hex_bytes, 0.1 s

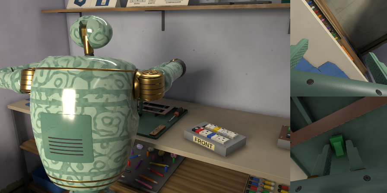R -49 557 1417, 1 100 0, 74 0 -67, 28. L -506 470 1371, 0 100 -1, -98 0 -19, 110. Base. Camera 595, -1 31 95, 100 2 0

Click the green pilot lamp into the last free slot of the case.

8037FA806800800800E44800800800800800800000800800800
